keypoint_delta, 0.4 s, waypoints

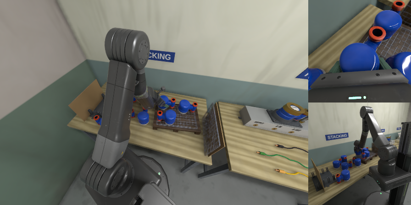R 77 627 544, 53 77 34, 53 1 -85, 87. Base. Head -53 49. Camera 751, 0 76 65, 100 0 0

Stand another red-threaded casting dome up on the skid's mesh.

R501501501506499491495498508 B500500500
